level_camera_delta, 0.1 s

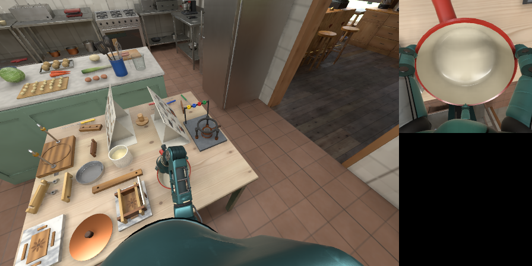R -132 719 357, 12 98 13, 98 -9 -20, 148, tips 0 -93 146, 83 48 145, -82 47 145. Base. Head -26 49. Camera 1643, 0 75 66, 100 0 0

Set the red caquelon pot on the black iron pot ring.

R525494530510488489500t500524507i464479511m537479511 B500500500 E501500
